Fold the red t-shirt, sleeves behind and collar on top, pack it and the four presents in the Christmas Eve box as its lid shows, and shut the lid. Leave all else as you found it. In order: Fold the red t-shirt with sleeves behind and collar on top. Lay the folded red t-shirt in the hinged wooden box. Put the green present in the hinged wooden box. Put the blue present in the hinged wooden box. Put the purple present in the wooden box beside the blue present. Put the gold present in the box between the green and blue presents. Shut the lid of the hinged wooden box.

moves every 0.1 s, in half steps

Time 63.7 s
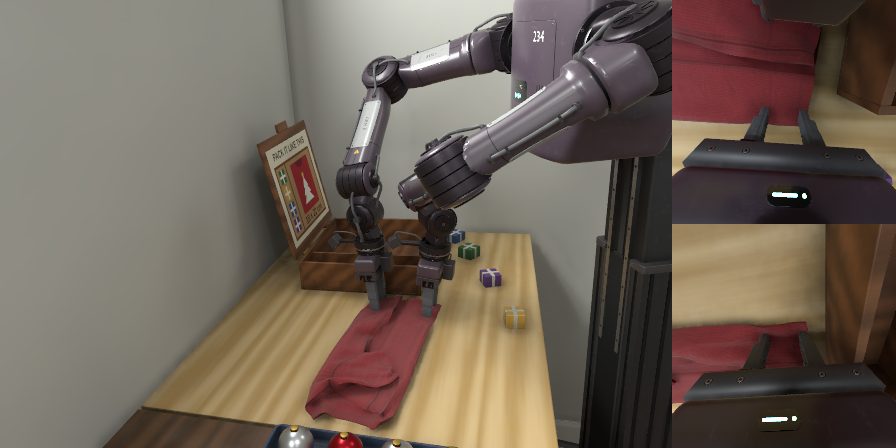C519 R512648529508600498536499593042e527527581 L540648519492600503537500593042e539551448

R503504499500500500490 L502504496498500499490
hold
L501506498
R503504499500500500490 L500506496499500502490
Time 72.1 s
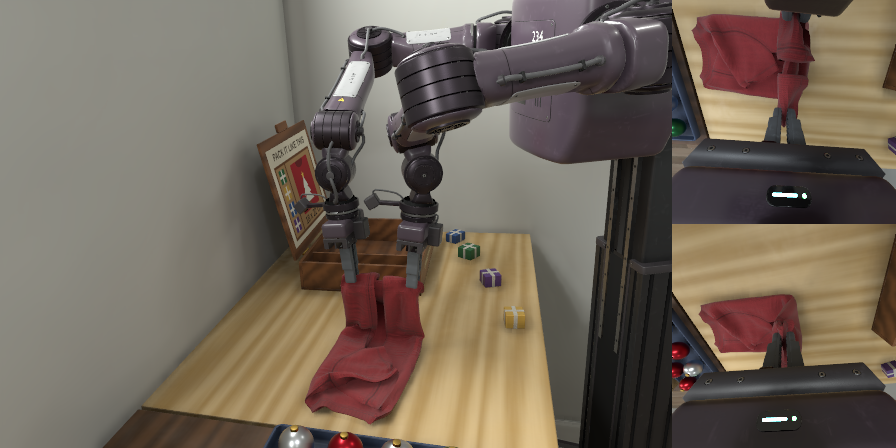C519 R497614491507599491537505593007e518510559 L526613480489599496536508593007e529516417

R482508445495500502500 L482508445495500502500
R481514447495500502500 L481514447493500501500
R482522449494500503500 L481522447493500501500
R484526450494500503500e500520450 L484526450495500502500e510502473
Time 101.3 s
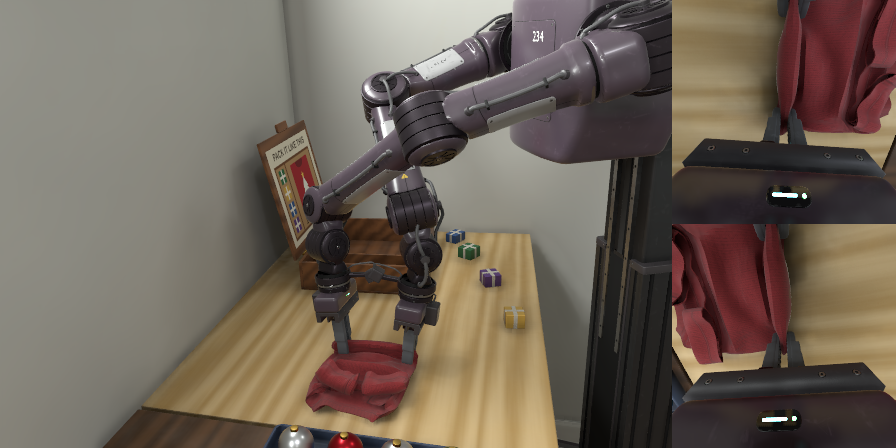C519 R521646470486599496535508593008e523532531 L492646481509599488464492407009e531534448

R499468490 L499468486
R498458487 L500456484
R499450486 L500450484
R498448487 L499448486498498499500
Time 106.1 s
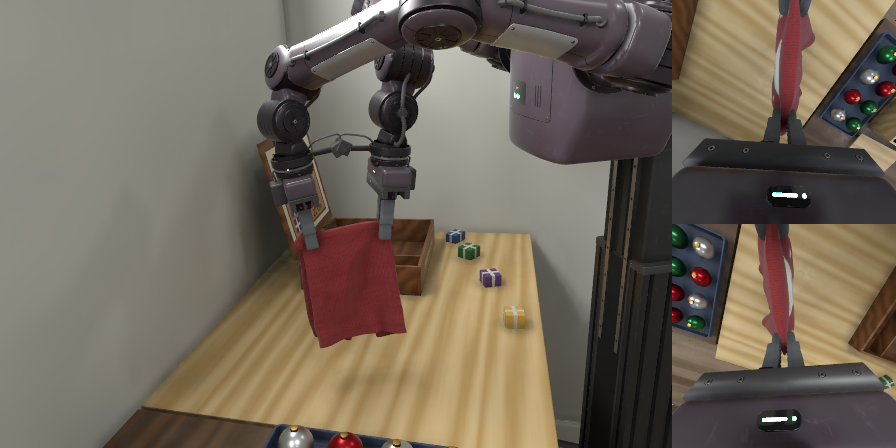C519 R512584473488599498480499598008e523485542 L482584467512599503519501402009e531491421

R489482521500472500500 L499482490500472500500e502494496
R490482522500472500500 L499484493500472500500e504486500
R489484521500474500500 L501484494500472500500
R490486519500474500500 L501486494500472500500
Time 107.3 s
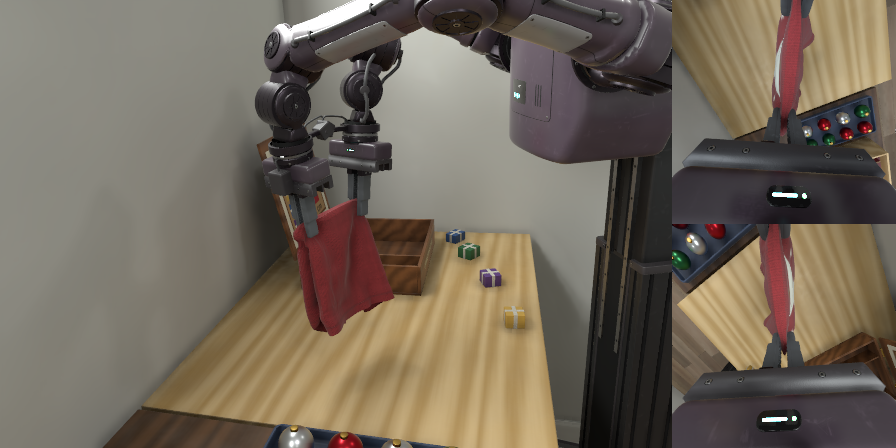C519 R502577485492599491426499567007e526478557 L481577462508599509574500433009e535488412

R482494516500474500500 L506494497500472500500
R482492516500474500500 L508492498500474500500
R483492514500472500500e506490506 L509492496500474500500e506496494
R483494514500472500500 L508494498500472500500e506488497
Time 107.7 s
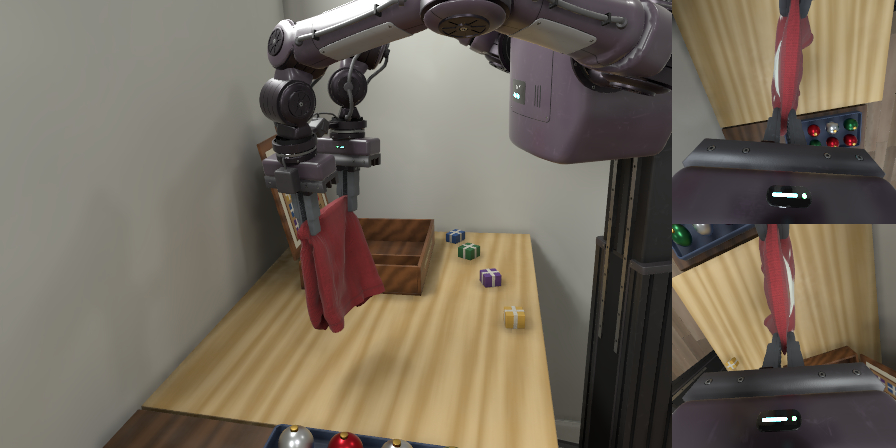C519 R498576488494599490413500550007e527477560 L482576461506599511587500450009e536488408

R483494514500472500500 L509494500500472500500
R483494511500472500500 L509494500500472500500
R481496510500474500500 L509496500500472500500
R481496510500474500500 L509496500500472500500
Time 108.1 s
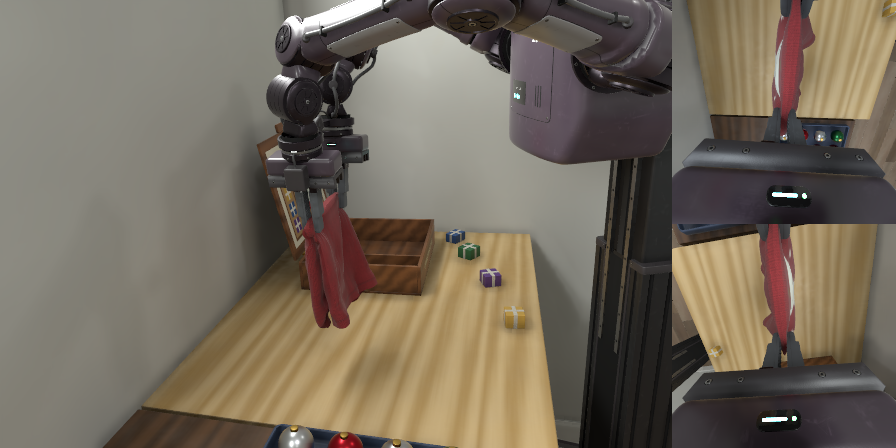C519 R493575490496599489405500530007e528476560 L484575461503599512595500470009e537488405

R481494510500472500500 L511496501500474500500
R481496510500472500500 L512496504500474500500
R482496508499472502500 L512496504500472500500
R483496507499474502500 L512496504500472500500
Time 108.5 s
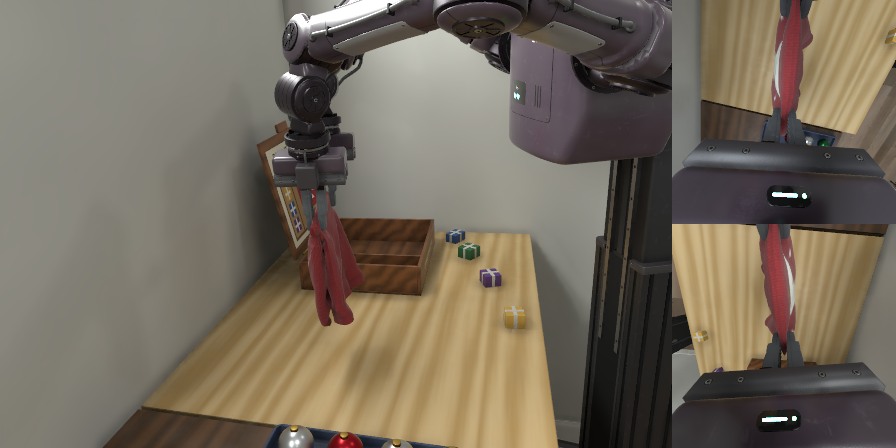C519 R488574492498599488400500509007e528475559 L485574461501599512600500490009e538489403

R484496505500478500500 L509498505500476500500
R488498505500480500500 L507498504500480500500
R491500504500484500500 L507498504500486500500
R495498502500490500500 L507498504500490500500
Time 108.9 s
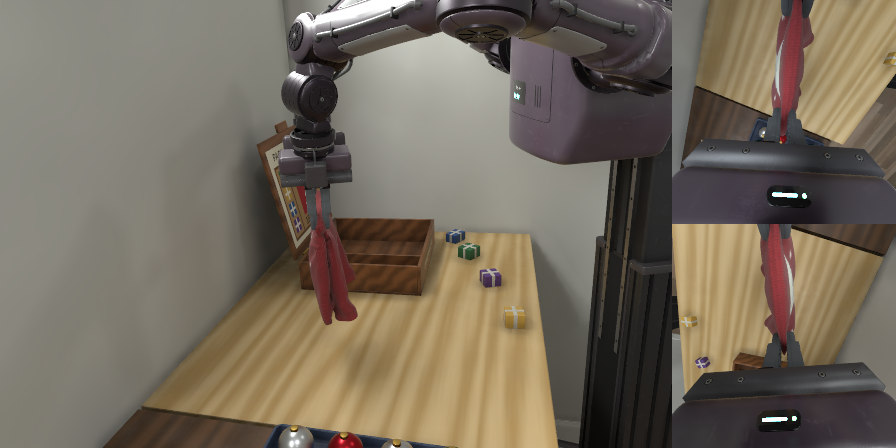C519 R485574493500599488400500494007e528474558 L487574462499599512600500506008e539490401

R499498502
R503498504500498500500
hold
hold
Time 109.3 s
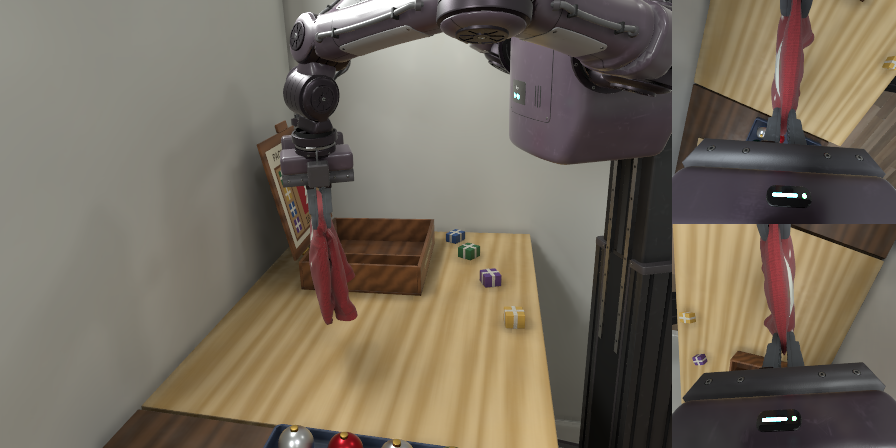C519 R484574493501599488400500491007e528474557 L487574462499599512600500508008e539490401

R502500501
hold
hold
hold
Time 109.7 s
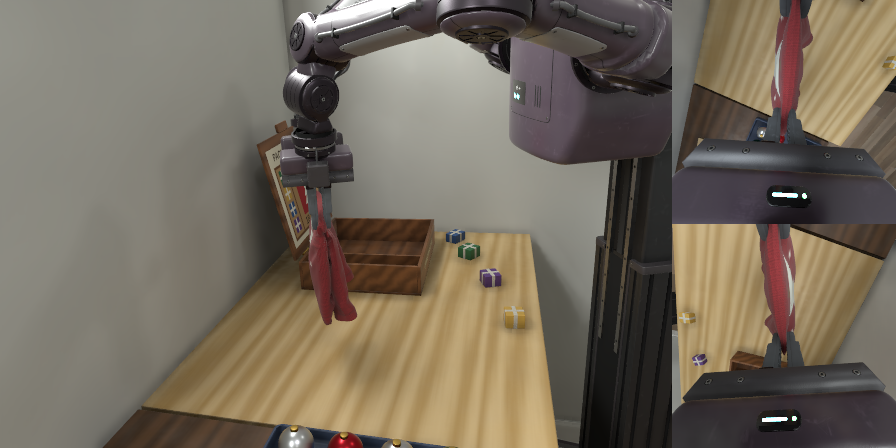C519 R484574493501599488400500492007e528474557 L487574462499599512600500508008e539490401

hold
hold
hold
hold
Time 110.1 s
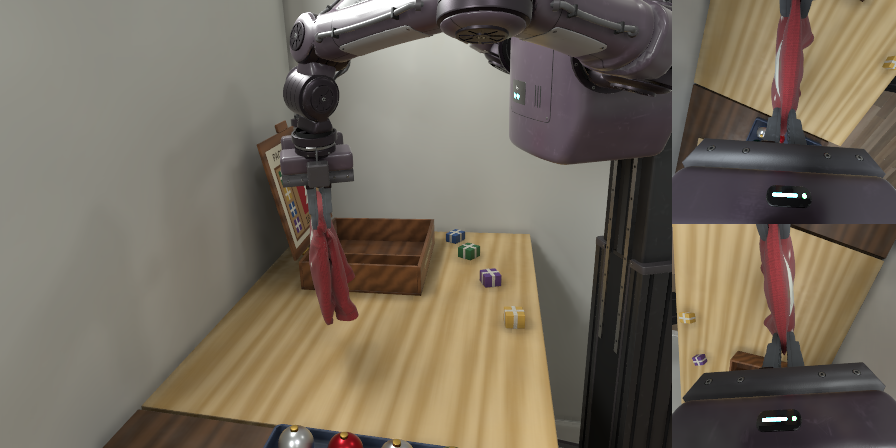C519 R484574493501599488400500492007e528474557 L487574462499599512600500508008e539490401

hold
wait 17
R504496502 L502496501
R504486502e499488493 L502486501e498484508
R503470499e499472493 L504470500e498466508
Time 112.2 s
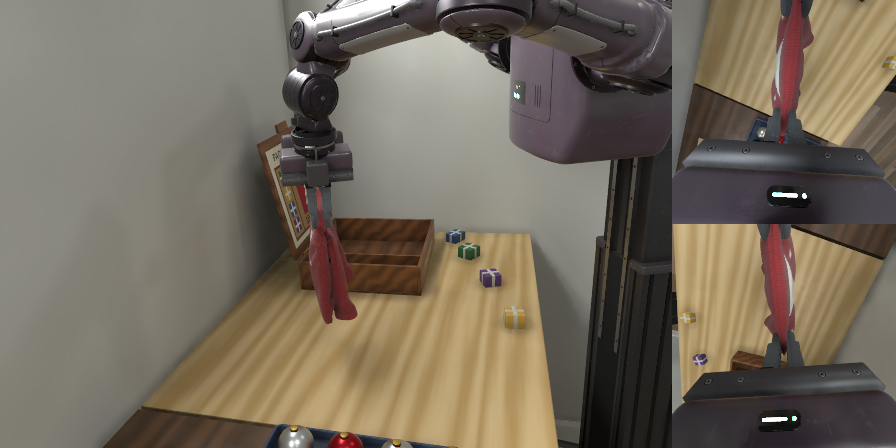C519 R484573493501599488400500492007e528473557 L487573462499599512600500508008e539489401

R503458499e498464495 L504458500e497460505
R504458502e497464496 L504458500e495464504
R504466502e496470495 L502468501e494470506
R502482501e496486495 L502484501e494484506
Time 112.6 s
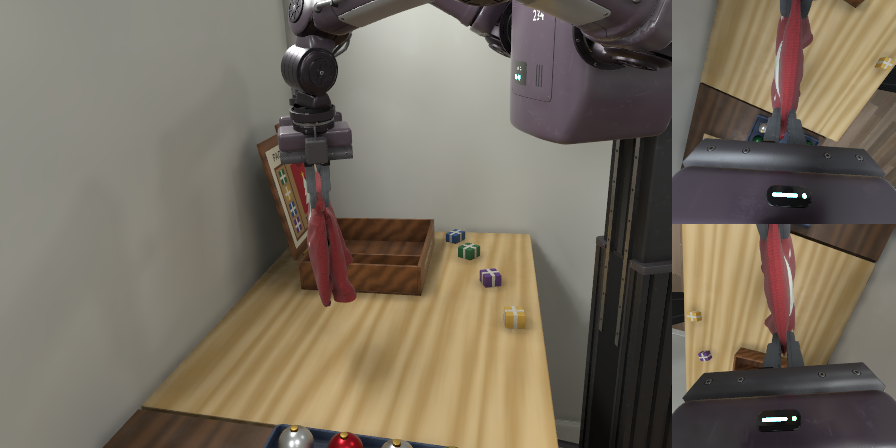C519 R484564493501599488400500492007e528464557 L487564462499599512600500508008e539480401

Re496500495
hold
hold
hold
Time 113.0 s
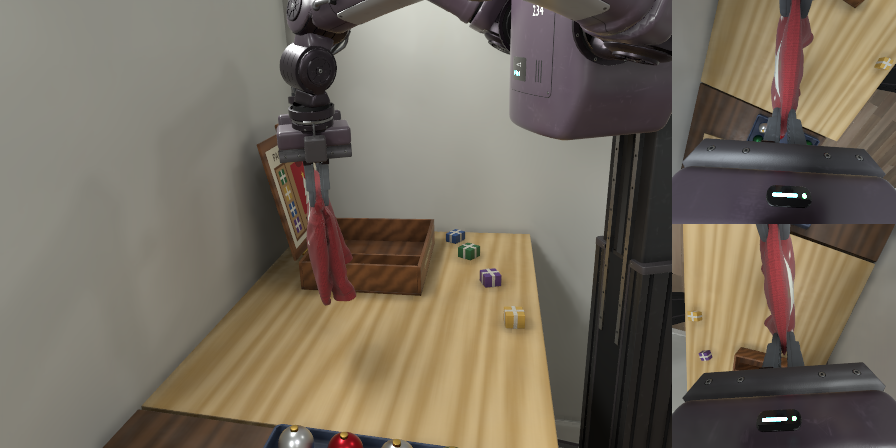C519 R484564493501599488400500492007e528464557 L487564462499599512600500508008e539480401

hold
R504498502
hold
hold
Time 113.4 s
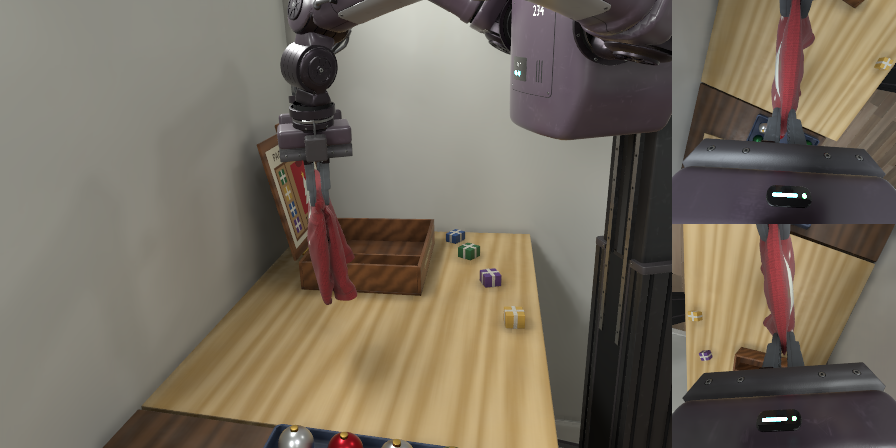C519 R484564493501599488400500492007e528464557 L487564462499599512600500508008e539479401

hold
B500500495
B500500486
B500500475
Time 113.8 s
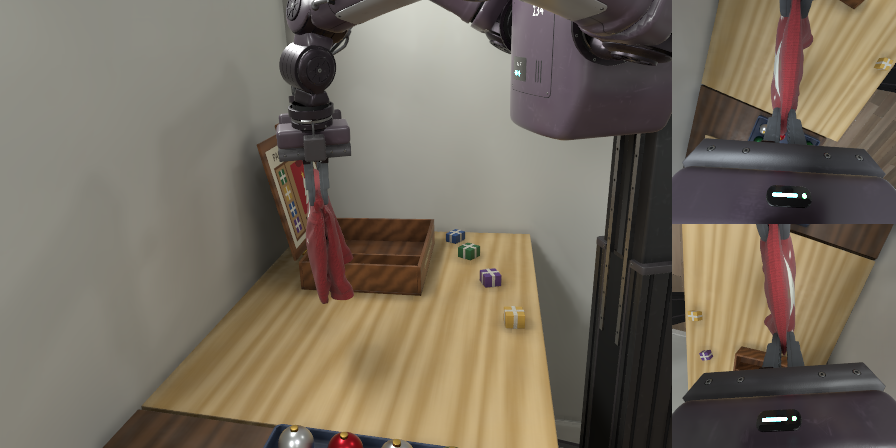C519 R484564495500599489400500493007e529464559 L486564464499599513600500506008e537480403

B500500465
B500500455
B500500446
B500500439
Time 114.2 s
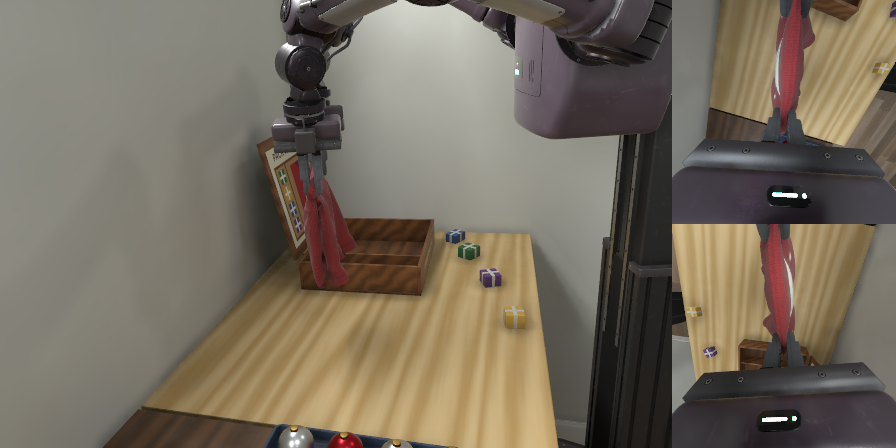C519 R486564513499599489400500507007e539464570 L484564482501599513600500493008e526480414

B500500434
B500500429
B500500425
B500500423
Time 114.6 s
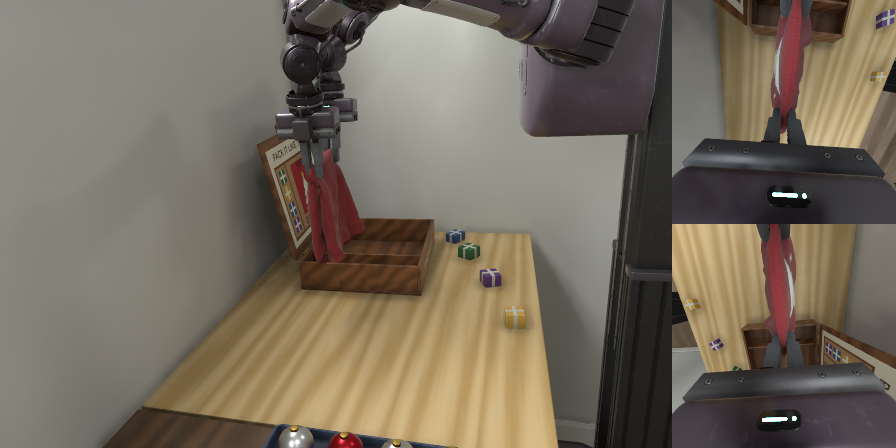C519 R493564541496599489404500528007e557464584 L484564511503599512596500471008e510480435

B500500423
B500500424
B500500427
B500500431
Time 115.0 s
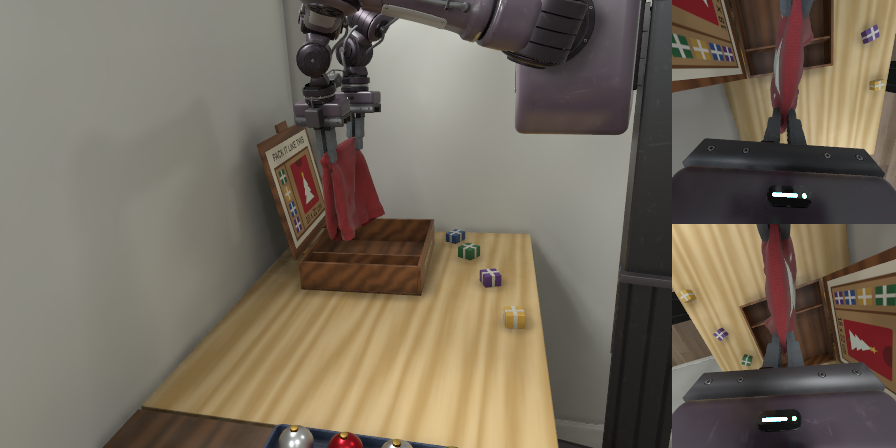C519 R507564568494599490413500550007e580464595 L492564541506599511586500450008e500479461

B500500436
B500500443
B500500451
B500500460
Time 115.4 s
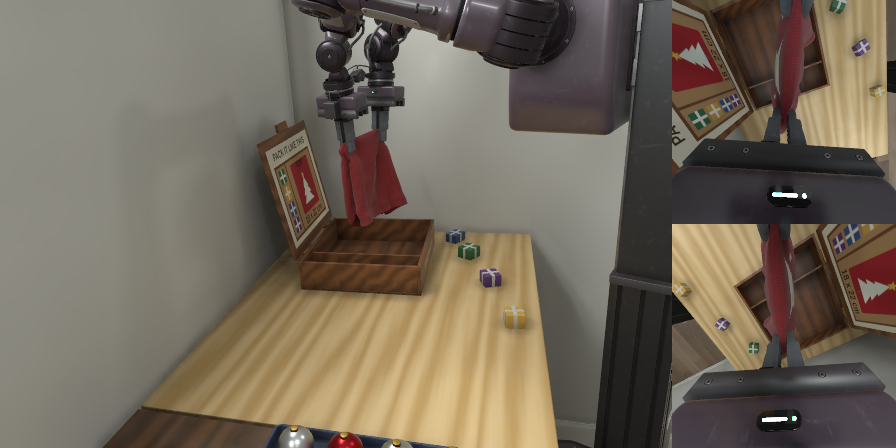C519 R523564586492599491424500565007e599464600 L503564563508599510576500435008e496479483

B500500470
B500500480
B500500490
hold
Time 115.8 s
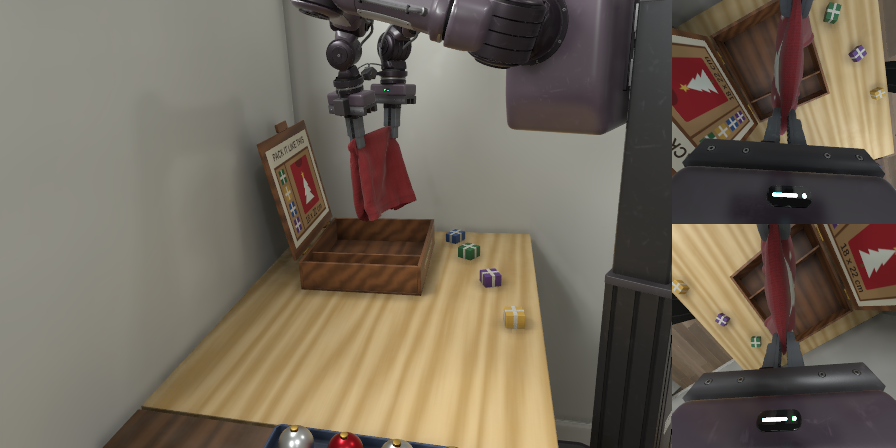C519 R529564592492599492428500570007e606464601 L508564570508599509571500430008e495479491

hold
hold
hold
hold
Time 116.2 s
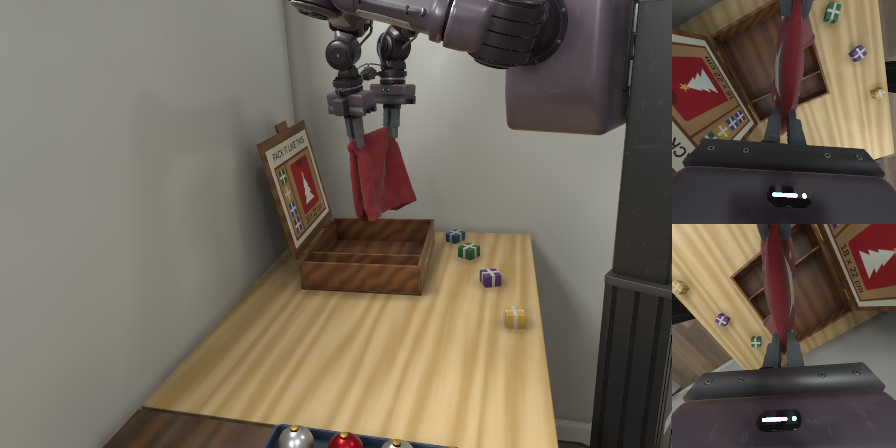C519 R529564592492599492428500570007e606464601 L507564570509599509571500430008e495480491

hold
hold
hold
hold
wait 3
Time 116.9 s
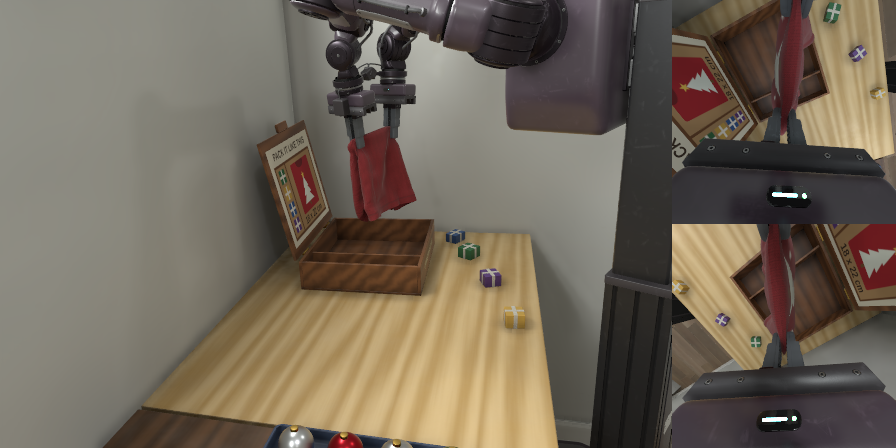C519 R529564592492599492428500570007e606464601 L507564570509599509571500430008e495480491

R499500506499498502500 L501498503500496500500
R494500515499494502500 L500498509500492500500
R489500524501490503500e486516501 L496500516501490503500
R484502530503486504500e483522502 L494502519503486504500
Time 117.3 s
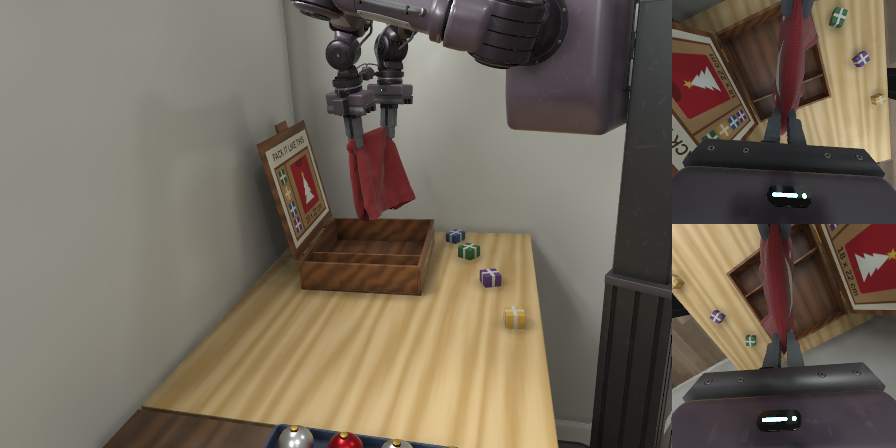C519 R527564596491599492424499565007e605465601 L506564572507599510576501435008e496480492

R476504540503484504500e478524499 L493506526504482505500
R472508544504482505500e473530499 L490508531504480505500
R470510543506480506500e471532498 L487510532504480505500
R470512543506480506500e470536497 L488512530506480506500
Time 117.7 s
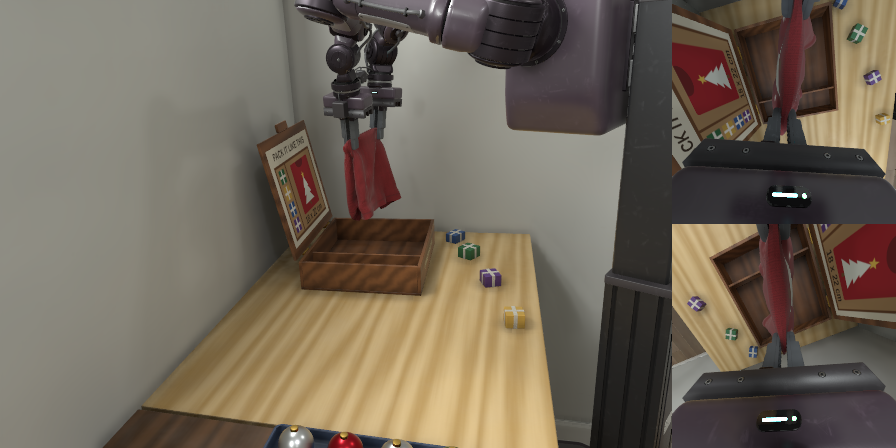C519 R520566606489599493416494553007e601471601 L503566580502599514585506447008e497482497

R467512539506482506500e469536495 L487512529506478506500
R466516534505482507500e467530489 L483514527505478507500
R464518533506482510500 L480518524506480510500
R463518530506484510500 L480520521506482510500
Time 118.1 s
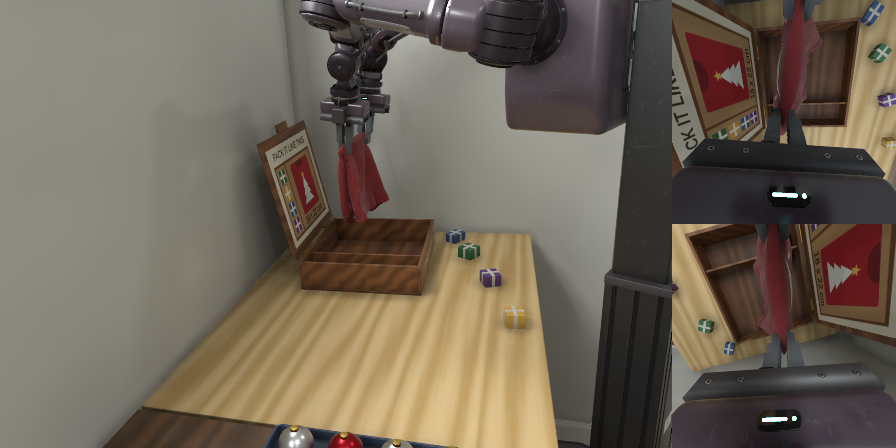C519 R512570614484599495410487541007e596476600 L499571586494598518592513462008e498484501

R464522528506486510500 L479522518507482508500
R463526526506486510500 L479524518506484510500
R466528520506488510500 L478528515506486510500
R468530517506490510500 L479532514506488510500
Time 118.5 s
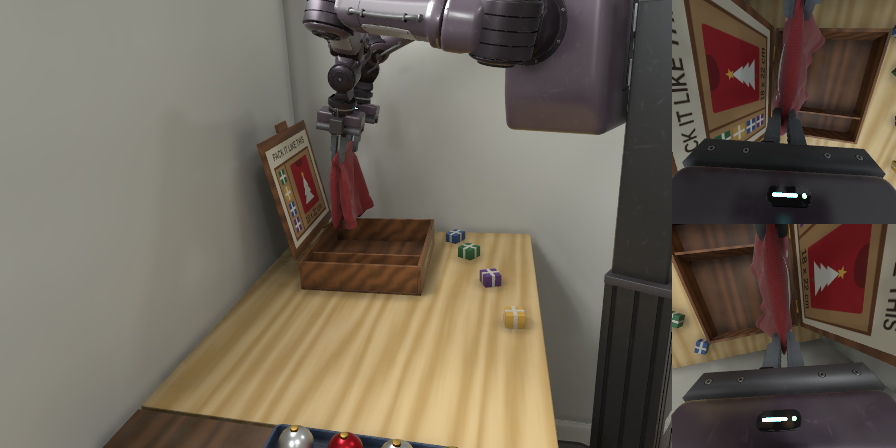C519 R503577620478597497407480531007e590483598 L494577590485597521594521474008e499488504

R474534511506494510500 L478534511504490509500
R477536508504498509500 L481536506502494508500
R481538506502500508500 L482538504502498508500
R485540503501500507500 L483540502503500506500
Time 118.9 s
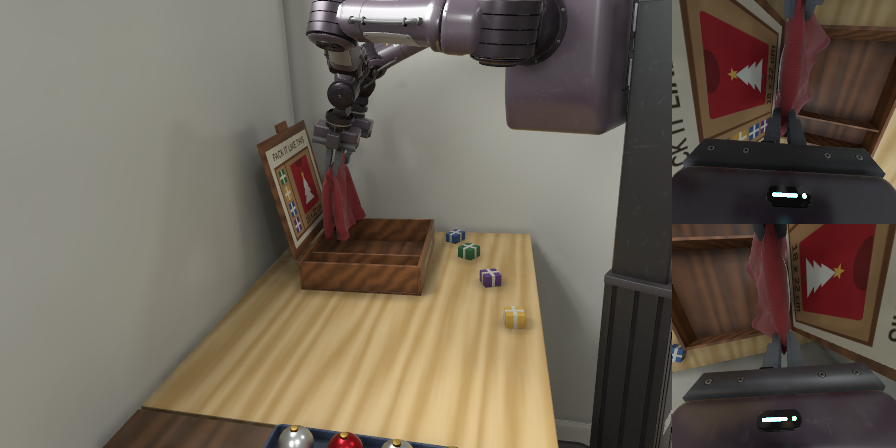C519 R497586622472596499408473529007e587491596 L489586592478595522594527477008e500493507

R490536501502500505500 L487534502503500504500
R493528501 L493528501500498504500
R498520499501500503500 L497522501
R501514498501500503500 L501516498502500501500e505508507
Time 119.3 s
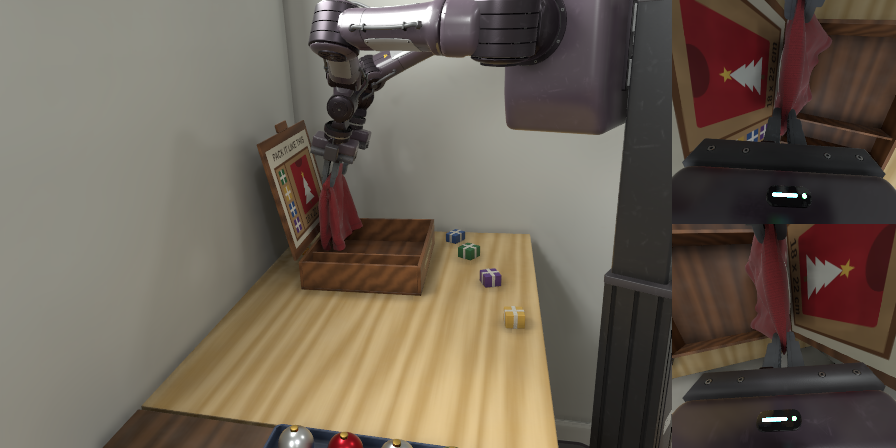C519 R495592623470595500409471528007e585497595 L487592593476595522593528478008e501497508

R503506499 L499504497502500501500
L501498498
hold
hold
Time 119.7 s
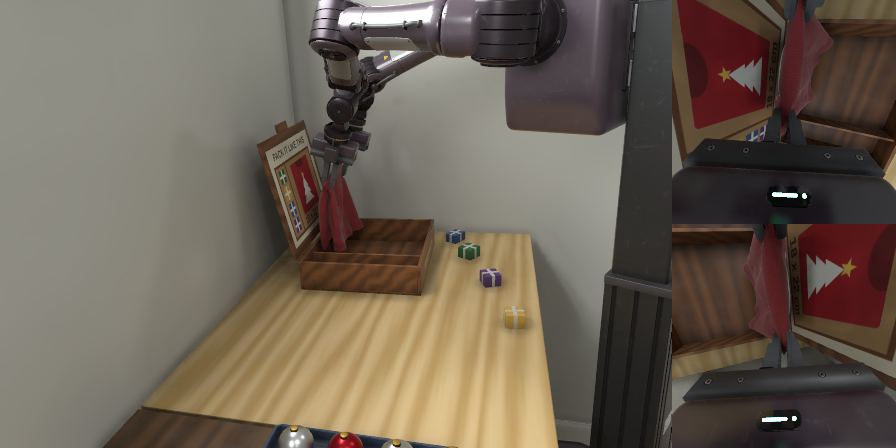C519 R495593623470595500409471528007e585498595 L487593593476594522593529478008e501497509

R505498498
hold
hold
hold
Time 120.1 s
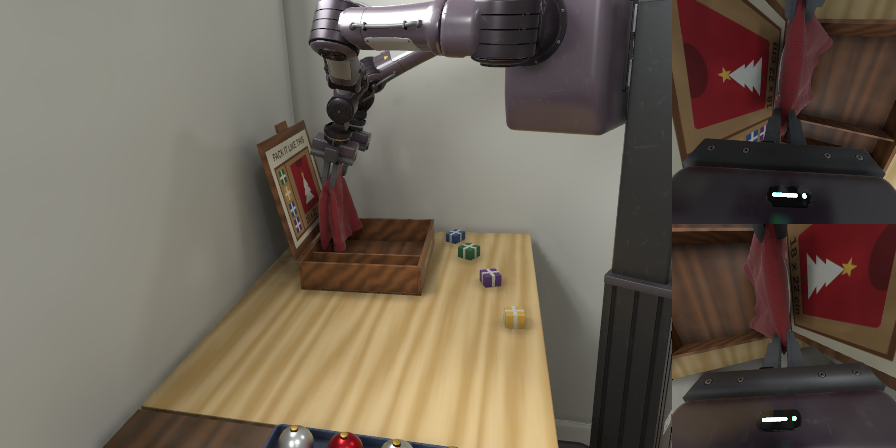C519 R495593623470595500409471528007e585498595 L487593593476595522593529478008e501497509

hold
hold
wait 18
R506504497 L502504496
R506512497 L500512496
